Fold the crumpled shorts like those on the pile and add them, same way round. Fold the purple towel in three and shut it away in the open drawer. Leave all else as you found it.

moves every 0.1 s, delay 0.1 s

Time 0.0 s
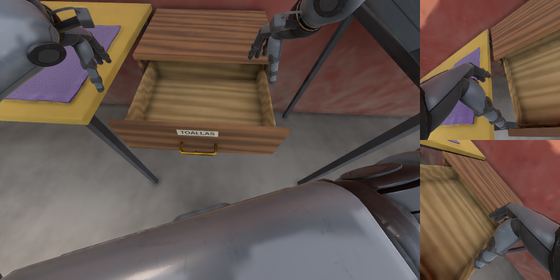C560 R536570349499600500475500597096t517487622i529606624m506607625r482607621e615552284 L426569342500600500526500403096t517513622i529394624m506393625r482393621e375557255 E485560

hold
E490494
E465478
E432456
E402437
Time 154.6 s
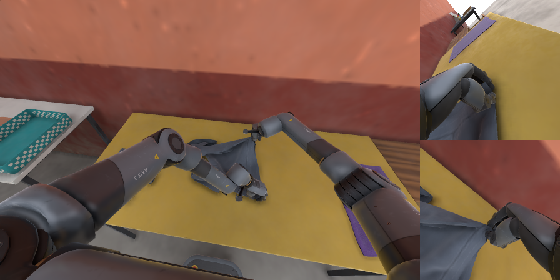C549 R558659389499600500516500599000t518546620i525559624m506557624r487553621e587588284 L553692322500600500400500508012t518461619i525436623m506430623r485429621e469580311 E509549

Lt499517503i501491502m500496502
Lt499514502i501494501m500497501
Lt499511501m500499500
Lt500509501
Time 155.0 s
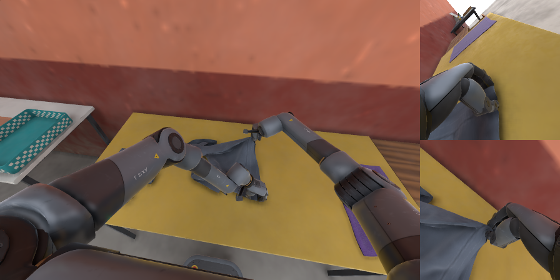C549 R558659389499600500516500599000t518546620i525559624m506557624r487553621e587588285 L553691322500600500400500508038t517480623i526425625m506426625r485425621e469580311 E509549

Lt500499500i500501500m500501500r500505500
Lt501486498i500506499m500503499r501506500
L498502500t502475495i499512498m500506499
Lt503468491i499516497m500508498
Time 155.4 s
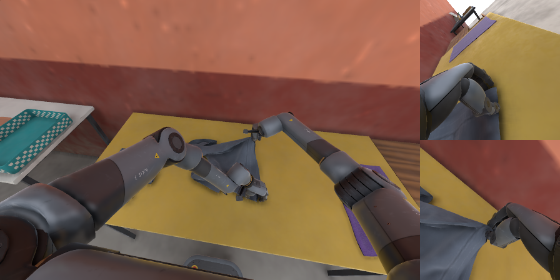C549 R558659389499600500516500599000t518546620i525559624m506557624r487553621e587588285 L553691322499600501400499508040t516482623i526425625m506426624r485429621e469580311 E509549

L500502500t503476492i499513497m500508498r500502500
Lt502487496i499509498m500507499r500504500
L500501500t500500502i500503500r500505500
Lt499507504i500499501m500503501r501506500
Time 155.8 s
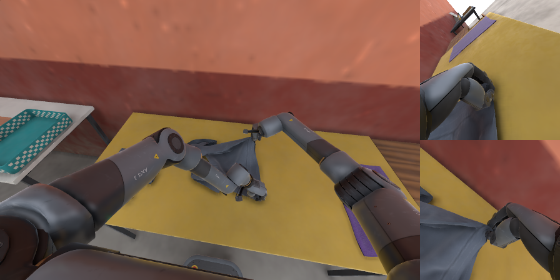C549 R558659389499600500516500599000t518546620i525559624m506557624r487553621e587588284 L553692322499600500400499508000t519452616i525441622m506435622r486432621e469580311 E509549

L500502500t499508504i500498501r500505500
Lt499508503i500497501r500504500
Lt499507503i500497502r500503500
Lt499506502i500496502m500499501
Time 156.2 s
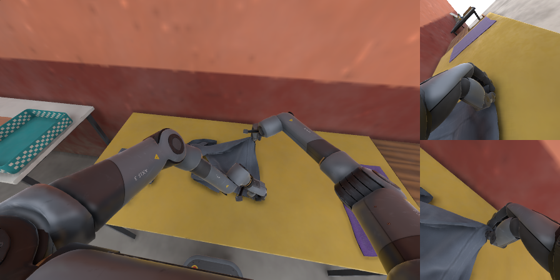C549 R558659389499600500516500599000t518546620i525559624m506557624r487553621e587588285 L553692322500600501400500508004t518460620i525441622m506438623r486438621e469581311 E509549

hold
Lt499507502i500495502m500498501r500498500
Lt499510502i501494501m500497501r499494500
Lt499510502i501493501m500496501
L499503500t499510502i501493501
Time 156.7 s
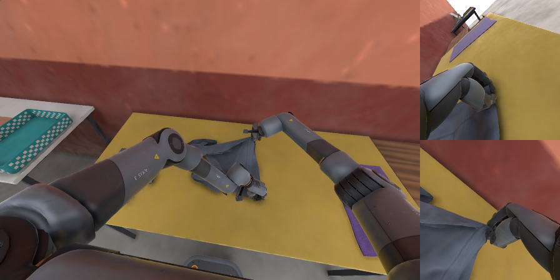C549 R558659389499600500516500599000t518546620i525559624m506557624r487553621e587588285 L553692322500600500400500508010t517464622i525439623m506437624r486438621e469580311 E509549

Lt499510502m500497501r500498500
L498503501t500503501m500499501r500503500
L498503501t500495499i500502500m500502500r500505500
Lt501487497i499507499m500504499
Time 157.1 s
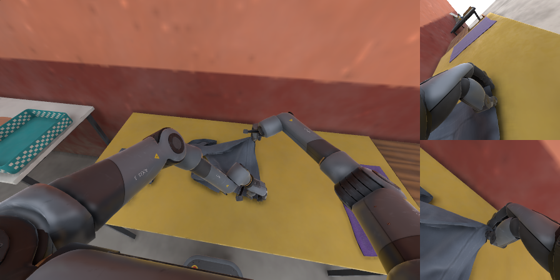C549 R558659389499600500516500599000t518546620i525559624m506557624r487553621e587588285 L553692322500600500400500508018t517469623i525434624m506434624r486434621e469580311 E509549

L498502500t502480493i499511497m500506498
Lt503478491i499513496m500507497r500502500
L499502500t502484493i499511497m500506498r500502500
Lt501490496i499508498
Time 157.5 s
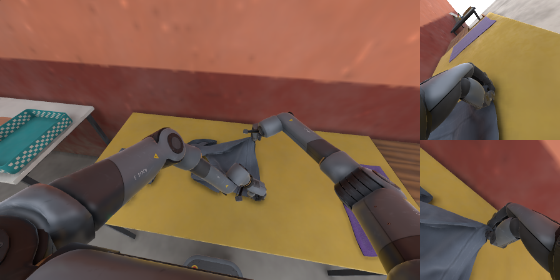C549 R558659389499600500516500599000t518546620i525559624m506557624r487553621e587588284 L553692322500600500400500508000t518452618i525442622m506439623r486439621e468580311 E509549

L500502500t501492497i499507498r500502500
Lt501494498i500506498r500503500
Lt501498500i500503499m500503500
Lt502490496i499507498m500505499
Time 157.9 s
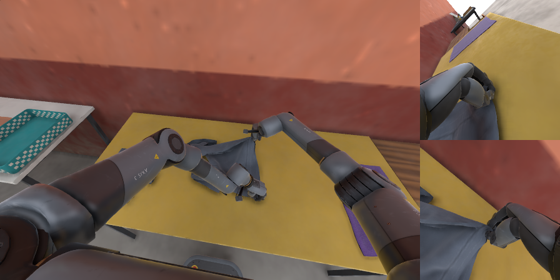C549 R558659389499600500516500599000t518546620i525559624m506557624r487553621e587588285 L553692322500600500400500508000t518452619i524443623m506440623r486442621e469580311 E509549

Lt502488494i499508497m500506498
Lt502485493i499510496m500507498r500501500
Li499511496
Lt502485493
Lt503484492m500508497r500502500
hold
Li499511495
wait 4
R500498500 L498497500
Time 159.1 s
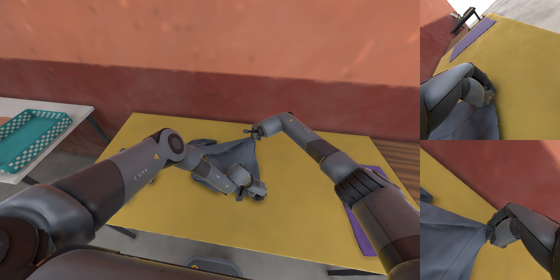C549 R558659389499600500516500599000t518546620i525559624m506557624r487553621e587588285 L553692322500600500400500508000t517452619i524444623m506441623r487445621e469580311 E509549

R500496500 L497492499
R500495500 L498486498
R499494500 L498483496m500508497
R499492500 L497481496
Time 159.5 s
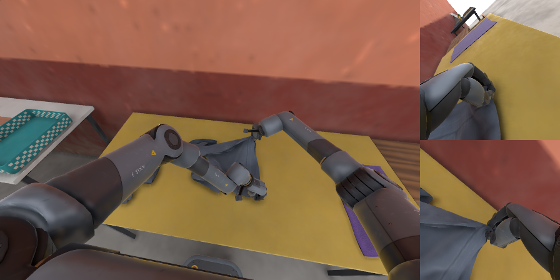C549 R558658389499600500516500599000t518546620i525559624m506557624r487553621e587587284 L552689321500600501400500508000t517452619i524444623m506441624r487445621e466578312 E509549

R499491500 L496480496
R498491500 L496478495
R498490500 L495476495
R498489500 L494474495
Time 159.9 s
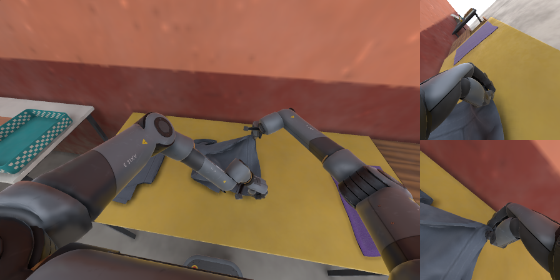C549 R558654389499600500516500599000t518546620i525559624m506557624r487553621e588586284 L551680320500600501400500508000t517452619i524444623m506441624r487445621e462571316 E509549

R497488500 L493472495
R496486501 L492470495
R496485501 L491469495499500500500
R495483501 L490468495
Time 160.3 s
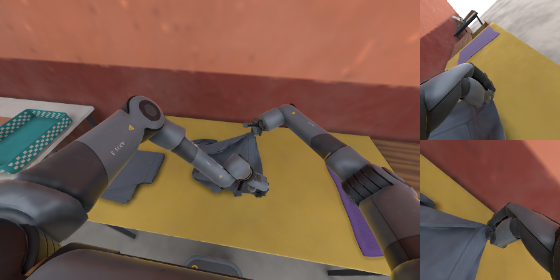C549 R557649389500600500516500599000t518546620i525559624m506557624r487553621e589584285 L548668318500600501400500508000t517452619i524444623m506441624r487445621e456562319 E509549

R494482501 L488467495
R494481501 L487466495
R494481501501500500500 L487467496
R493480501503500502500 L486468497
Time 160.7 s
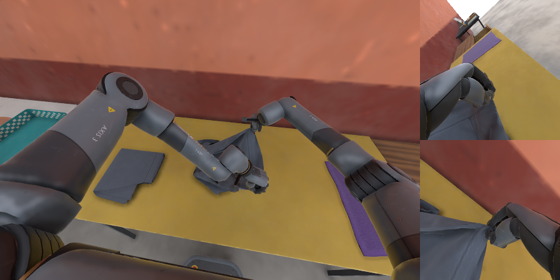C549 R554642390499600500516500599000t518546620i525559624m506557624r487553621e590581286 L543654316500600500400500508000t517452619i524444623m506441624r487445621e449549321 E509549

R491480500504499504500 L485469498
R490479500505499505500e506502495 L484469498499499500500
R489478501506499505500 L482469498
R486478501506499505500 L480469498500499501500
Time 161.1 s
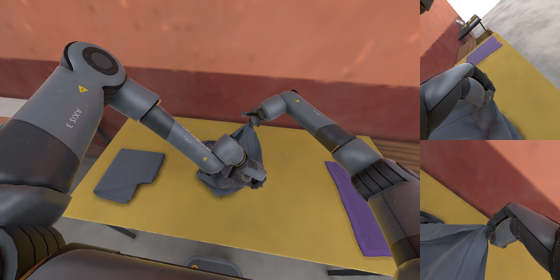C549 R551633390495600505515495599000t518546620i525559624m506557624r487553621e592580285 L536640315500600500400500507000t517452619i524444623m506441624r487445621e443536320 E509549

R484477501505499505500 L479469498500499501500
R482476501505499505500 L478470498500499500500
R481475502506498505500 L478470499500499500500
R479475502506498505500 L477470500
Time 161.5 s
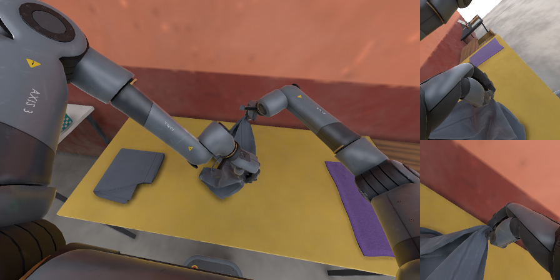C549 R544623391488598514515488598000t518546620i525559624m506557624r487553621e594580284 L527627315500600500400500505000t517452619i524444623m506441624r487445621e435521315 E509549

R479475502505499505500 L476471500500499501500
R477474502506499505500 L475471500
R477475502506499505500 L476473500
R482481501504499504500 L482480500499499500500t503484492
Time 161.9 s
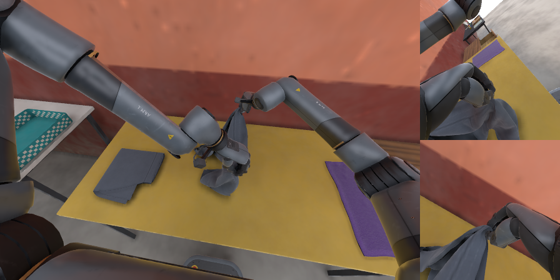C549 R534612393480596522514481597000t518546620i525559624m506557624r487553621e593578285 L517614315500600500400500504000t517452619i524444623m506441624r487445621e429505304 E509549

R488488501502499503500e495502502 L488486500e495486486
R491492501502499502500 L494488500500500500500e489497493
R492493501502500501500 L493491501e482505497
R492491501502500502500 L490493501e482506496
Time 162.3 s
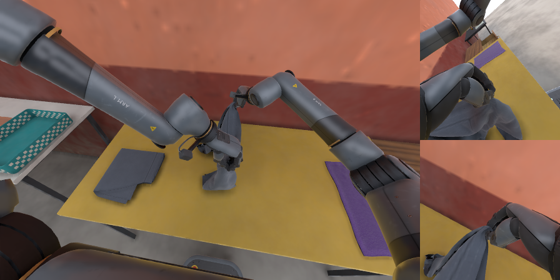C549 R528606393476594526513477596000t518546620i525559624m506557624r487553621e591578287 L511607315501600500400501503000t517452619i524444623m506441624r487445621e425499298 E509549

R490490501502499502500 L487491500e483503494
R484484501503499503500 L483483500e475503488
R477478501505499504500 L477477500500499500500e465506481
R473475502506499505500 L471474501e461508475
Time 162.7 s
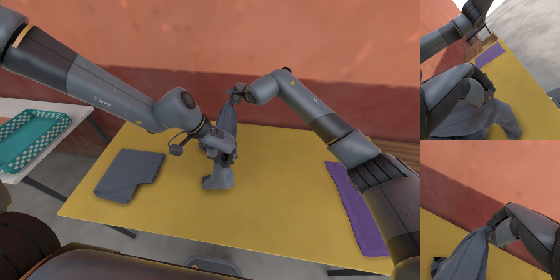C549 R523602394473592529513474596000t518546620i525559624m506557624r487553621e589578288 L505602316500600500400500503000t517452619i524444623m506441624r487445621e415501294 E509549

R471474503506499505500 L470473501499499501500e462510473
R471475503506499505500 L470474501e464513473
R472476503506499505500 L471475501500499501500e467516472
R473476503506499505500 L472475501e468520473
